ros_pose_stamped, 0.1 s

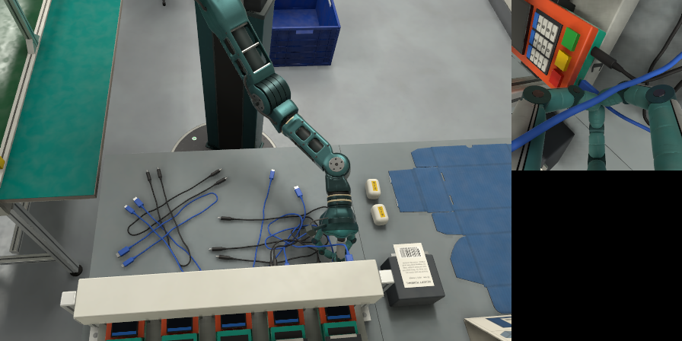R 500 532 52, 50 21 -84, -78 -30 -54, 1, tips 0 -4 133, 10 6 137, -10 6 136. Base. Camera 933 427 1086, -50 -15 -85, -35 94 4
pose: {position: {x: 0.5003, y: 0.5319, z: 0.0523}, orientation: {x: -0.793, y: 0.540, z: -0.153, w: 0.238}}
gripper: {position: 0.0011}
thumb: {thumb_x: 0.0000, thumb_y: -0.0045, thumb_z: 0.1335}
index: {index_x: 0.0096, index_y: 0.0056, index_z: 0.1371}
middle: {middle_x: -0.0096, middle_y: 0.0055, middle_z: 0.1360}
base: {forward: 0.0000, left: 0.0000, turn_left: 0.000}

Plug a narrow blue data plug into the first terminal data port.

pose: {position: {x: 0.5112, y: 0.5341, z: 0.0548}, orientation: {x: -0.788, y: 0.546, z: -0.130, w: 0.254}}
gripper: {position: 0.0000}
thumb: {thumb_x: 0.0000, thumb_y: -0.0014, thumb_z: 0.1313}
index: {index_x: -0.0025, index_y: -0.0015, index_z: 0.1279}
middle: {middle_x: 0.0000, middle_y: 0.0001, middle_z: 0.1286}
